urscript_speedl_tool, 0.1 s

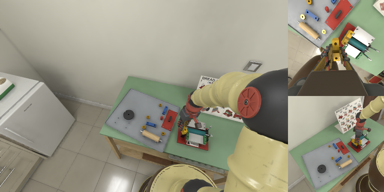R 242 759 361, -1 100 0, 95 1 31, 21. Base. Camera 974, 0 79 62, 100 0 0

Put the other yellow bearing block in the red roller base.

speedl(in_tool([-0.042, 0.221, -0.028, 0.05, 0.02, 0.63]), a=5)
rq_move(254)
set_base([0.000, 0.000, 0.00])
